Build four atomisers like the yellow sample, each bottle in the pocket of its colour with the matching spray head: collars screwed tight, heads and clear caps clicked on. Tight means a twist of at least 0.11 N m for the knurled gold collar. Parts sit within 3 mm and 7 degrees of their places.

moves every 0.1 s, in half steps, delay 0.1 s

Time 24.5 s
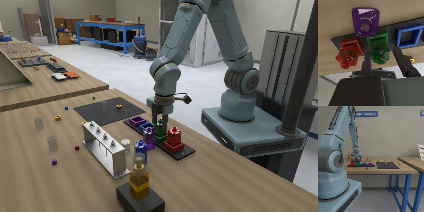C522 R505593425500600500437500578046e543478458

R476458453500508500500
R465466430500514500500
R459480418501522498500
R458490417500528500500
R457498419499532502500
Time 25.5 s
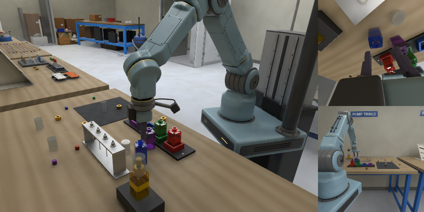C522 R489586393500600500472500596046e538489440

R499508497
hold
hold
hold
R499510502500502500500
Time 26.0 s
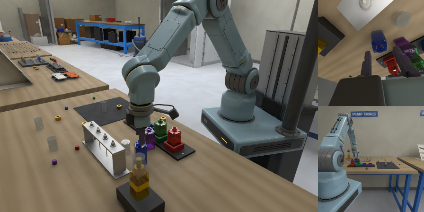C522 R488588392500600500475500597046e537491438

R499522504
R499530502
R499532502
R500530500
R501526503
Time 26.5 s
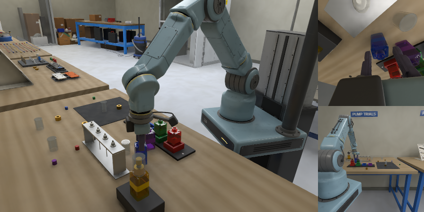C522 R488595392500600500476500597046e535493437

R501518503
R499510502
R498506499
hold
hold
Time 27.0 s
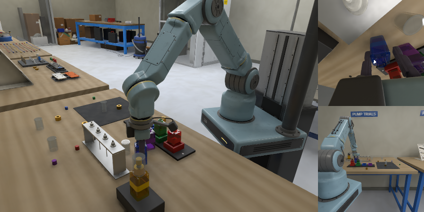C522 R488599392500600500476500597046e534495436

R500498500500500500481
hold
hold
hold
hold
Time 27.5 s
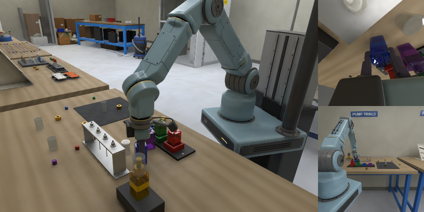C522 R488598392500600500476500597035e534495436

hold
hold
hold
R500486500
R501466503
R501438509500498500500
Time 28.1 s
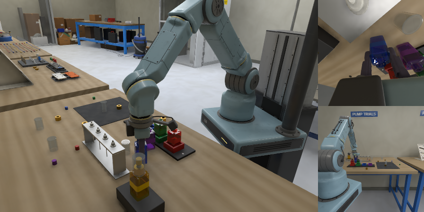C522 R488596392500600500476500597035e534495436

R503418522500494500500
R505414544501490498500
R508424567501486498500
R508448584500480500500
R510470597500476500500
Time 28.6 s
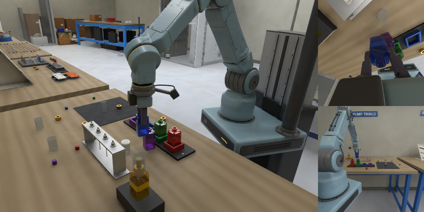C522 R489576404500600500467500595035e541483447

R510494603501474498500
R512512604501472498500
R512528598500474500500
R510540591502476501500
R507548568502482501500
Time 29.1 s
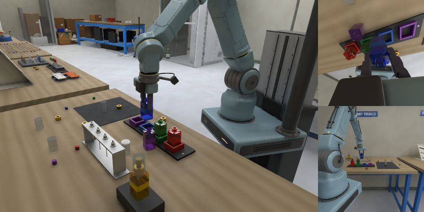C522 R492578432500600500445500584035e546475463

R505546546500486500500
R502536524500490500500
R500524511500494500500
R501512503
hold
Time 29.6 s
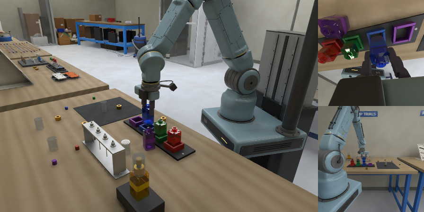C522 R493588441500600500437500577035e542477467

hold
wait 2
R500508500
R500516500500502500500
R500522500
R500522500
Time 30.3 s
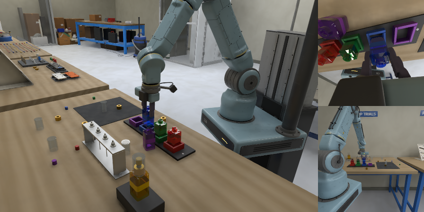C522 R493590441500600500437500578035e540477466

R500524500
R500522500
R500516500
R500510500500500500511
hold
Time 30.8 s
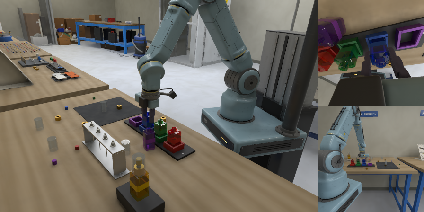C522 R493596441500600500437500578035e536480465

R501502498
hold
hold
hold
R503484499
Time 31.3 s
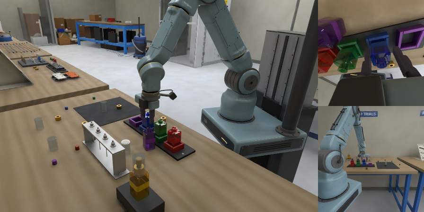C522 R493597440500600500437500578046e536480464

R503466497
R501442490500502500500
R501426479500504500500
R502432452500508500500
R504456425500512500500
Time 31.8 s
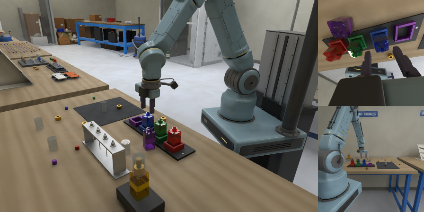C522 R493583437500600500439500580046e544476466

R501490409500518500500
R502516411500522500500
R502532429500520500500
R504538448500516500500
R504532472500512500500
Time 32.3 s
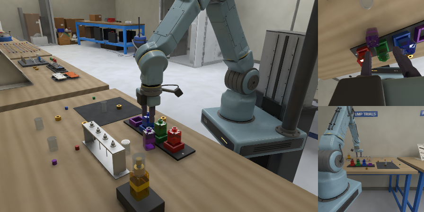C522 R494584415500600500454500589046e543479455

R500522487500508500500
R499510497
hold
R500500500
hold
R500502500
R499510502500502500500
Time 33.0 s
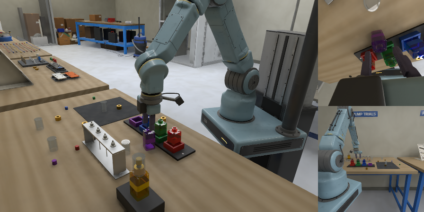C522 R494588412500600500458500591046e541482451

R499522502500504500500
R499530502
R499532502
R499530502
R500526500
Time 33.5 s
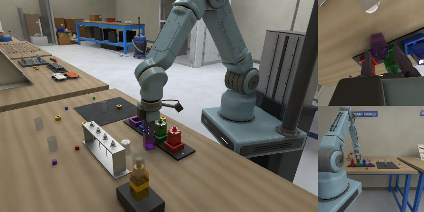C522 R494595413500600500460500592046e538484449

R500518500
R500510500
R499504502
hold
R500500500500500500481
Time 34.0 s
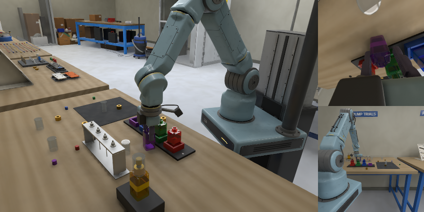C522 R494598413500600500460500592046e536486447

hold
hold
hold
hold
hold
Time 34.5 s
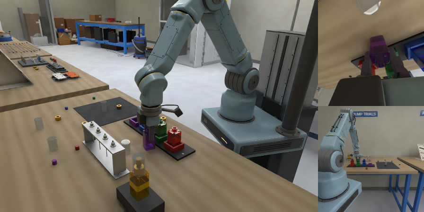C522 R494598413500600500460500592035e536486447

hold
hold
R500486500
R499466502
R497438508500498500500
R494418517500496500500
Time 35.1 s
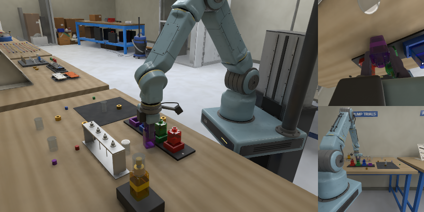C522 R494595413500600500460500592035e538485449

R488410538500494500500
R482416557500492500500
R475438576500488500500
R472460590501486498500
R471488598501484498500
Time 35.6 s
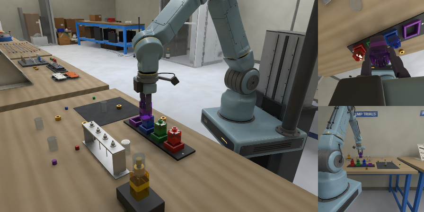C522 R490574425499600500453500588035e546475462

R469510597500482500500
R472534590500484500500
R477552577500486500500
R482558555500490500500
R490556535500492500500
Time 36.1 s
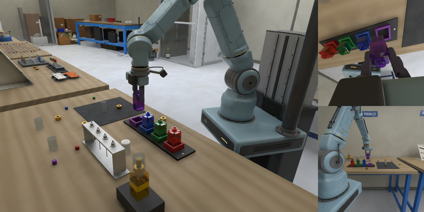C522 R482579450500600500441500580035e542476472

R496542516502494501500
R498526506502496501500
R500510500
hold
hold
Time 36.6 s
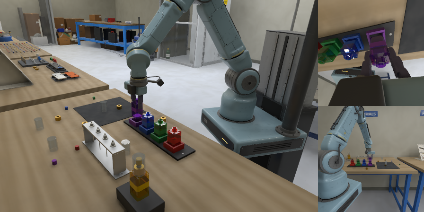C522 R481588455500600500437500577035e535479473

hold
R500508500500502500500
R500516500
R500520500
R500522500
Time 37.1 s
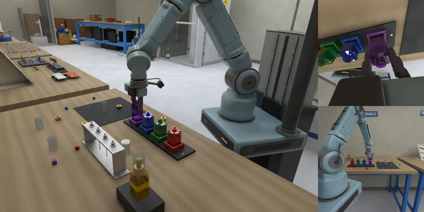C522 R481591455500600500437500578035e534480473

R500522500
R500522500
R500516500
R499510502500500500511
R500506500
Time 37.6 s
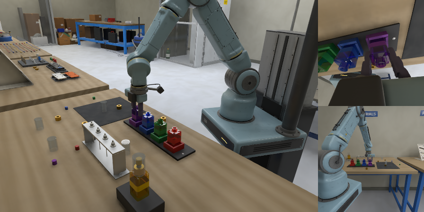C522 R481596455500600500437500578035e531482472

hold
hold
hold
hold
R503484499
R501468496
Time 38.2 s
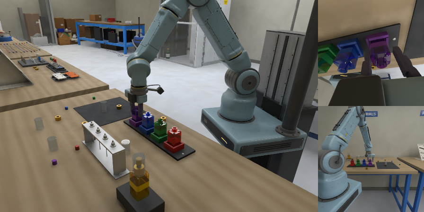C522 R481596455500600500437500578046e530483472

R495456490
R481452481500500500475
R463454461
R444460442
R433468432
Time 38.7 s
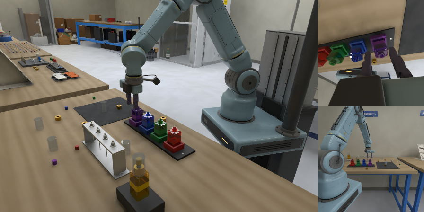C522 R476584449500600500437500578031e535480471

R430474428
R430482428
R429488426
R430492428
R435498432
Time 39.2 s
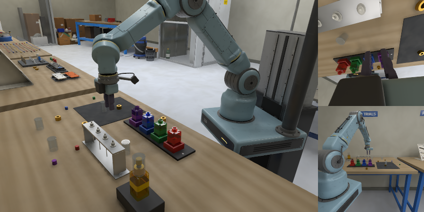C522 R456578429501600500437500578021e524490461

R444508442
R456514457
R475516474499500502500
R489516490
R495510496
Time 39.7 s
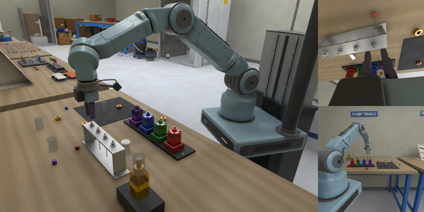C522 R445581417500600500437500578021e515504452

hold
hold
hold
R501510503
R503520503
R501526503
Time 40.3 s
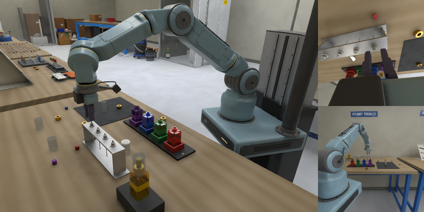C522 R445583417500600500437500578021e514505452

R501526503
R499520502
R499510502
R500504500
hold
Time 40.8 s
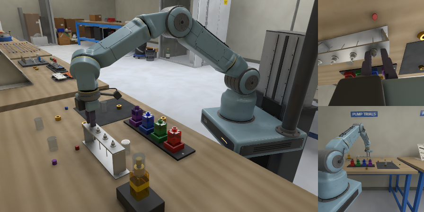C522 R445588417500600500437500578021e513507451

hold
R500500500500500500485
hold
hold
hold
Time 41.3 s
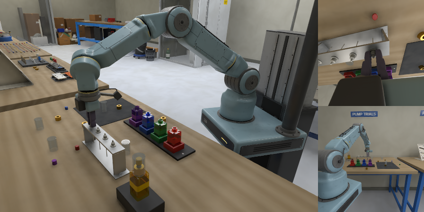C522 R445588417500600500437500578010e513507451

hold
hold
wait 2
R501484498
R501464498
R500438500
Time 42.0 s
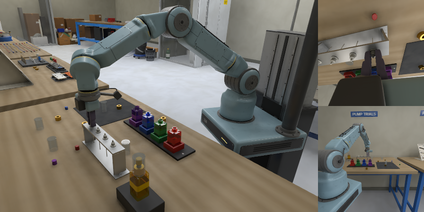C522 R445587417500600500437500578009e513507451

R500420500
R503422503
R507434509
R526450533
R547462557
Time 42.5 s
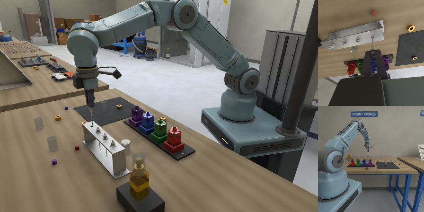C522 R446569418500600500437500578009e517500453

R563472573
R567484579
R568492582
R570496582
R569502580
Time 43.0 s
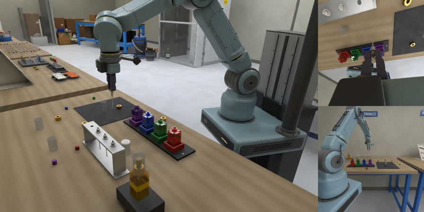C522 R462562437499600500437500578009e533482466

R566508577
R555516566
R541520551
R525522530
R512518513
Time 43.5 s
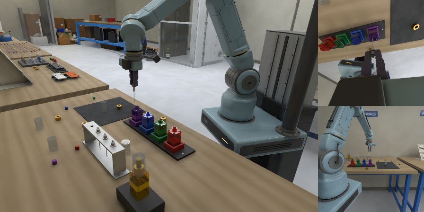C522 R478565456499600500437500578009e546473475

R503512503
hold
hold
hold
R498506499496498499500
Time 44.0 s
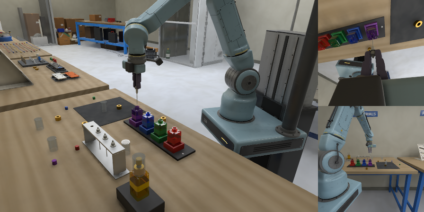C522 R479568458500600500437500578009e546473476

R498516499
R498528499497500497500
R500538500
R500548500
R500552500
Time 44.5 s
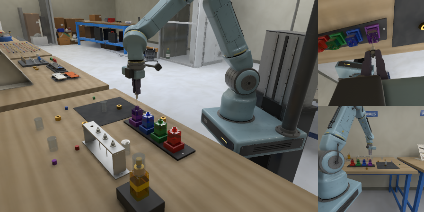C522 R479575458501600498437503577009e542475476

R500548500
R500540500
R501528498
R500518500
R500510500
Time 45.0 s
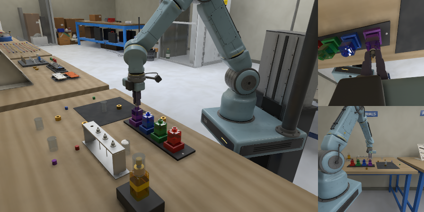C522 R479586458501600498437503577009e536479475

R500506500500500500512
hold
hold
hold
hold
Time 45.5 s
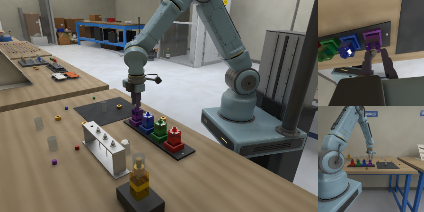C522 R479587458501600498437502577021e535479475

hold
R501486498
R500472494
R492462480
R482462462
R467468437502500501500
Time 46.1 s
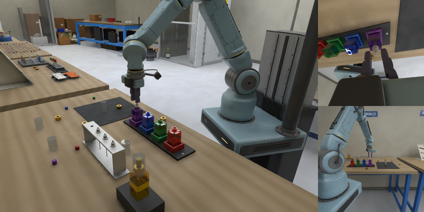C522 R478581455501600498437503577021e538478474

R457478419
R452486409
R452492409
R450496408
R452502409501500503500
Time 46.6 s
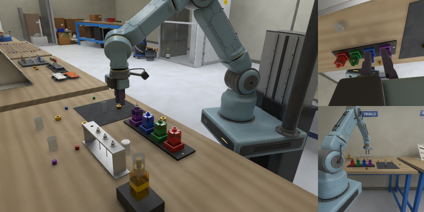C522 R466576432501600499437502577021e531484464

R453508411
R456512416
R462518429
R472522448
R484522469
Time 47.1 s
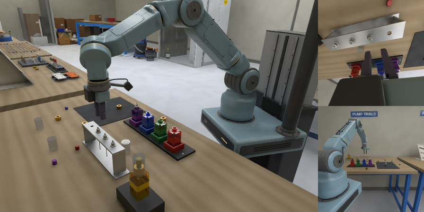C522 R454579410500600499436501577021e521498450

R493518485
R498510495
hold
R500500500502500501500
hold
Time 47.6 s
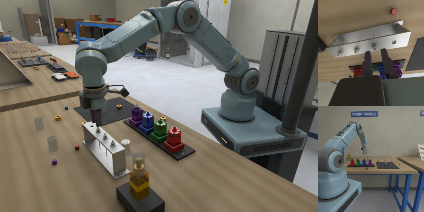C522 R453582407500600499436501577021e518503447

R500500500
R499502502
R499510502
R499520502
R499526502
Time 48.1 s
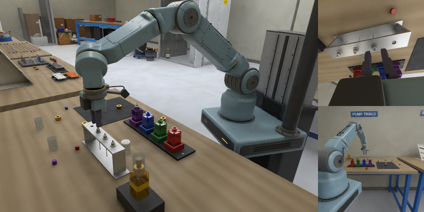C522 R453583407500600500436500577021e518503446

R499526502
R499518502
R499510502
hold
R500502500
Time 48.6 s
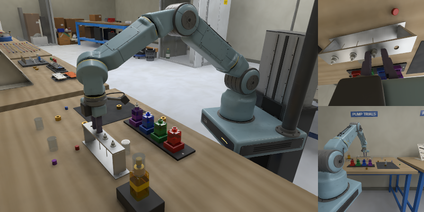C522 R453588407500600500436500577021e517505446

R500500500500500500484
hold
hold
hold
hold
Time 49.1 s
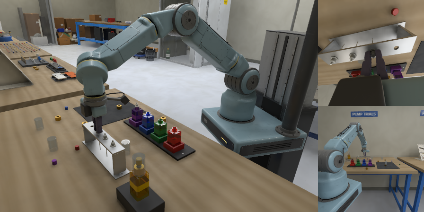C522 R452588408500600500437500577010e517505446

hold
hold
hold
R501484498
R501466498
R502438501
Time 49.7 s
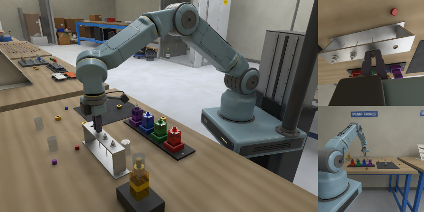C522 R452586407500600500436500577009e517505446

R502420501
R501422503
R507436509
R530450530
R554460551
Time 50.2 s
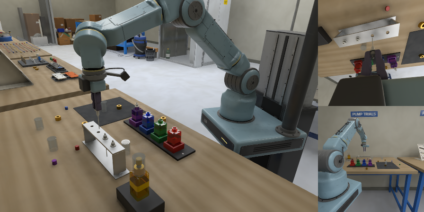C522 R454568409500600500436500577009e522498448

R569472563
R575484569
R580492573
R580496573
R576502572
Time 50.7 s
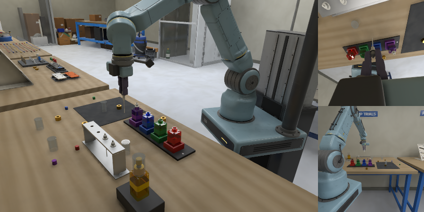C522 R474562427500600500437500577009e538480461

R573508569
R563516556
R548522543
R527522527
R510518512
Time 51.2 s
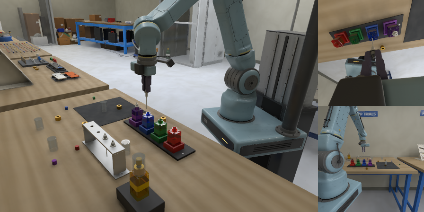C522 R490566442500600500437500577009e553471470

R503510503
hold
hold
hold
R499508497
R499518497
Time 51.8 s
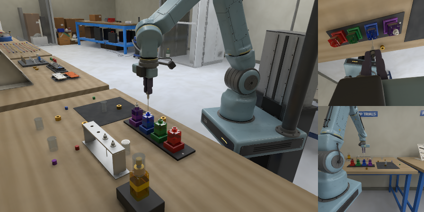C522 R491568443500600500437500577009e553471471

R499530497
R500538500
R500546500
R500552500
R500550500498500499500
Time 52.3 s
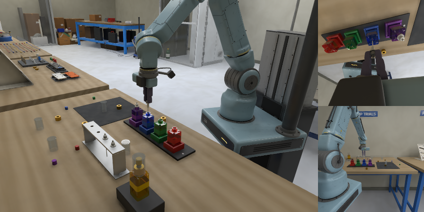C522 R491578443500600500437500577009e548473469

R500540500
R500528500
R501518498
R500512500
R500506500500500500512
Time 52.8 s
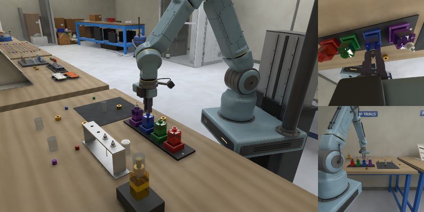C522 R491587443500600500437501577009e542476467

hold
R501502498
hold
hold
hold
R501488498
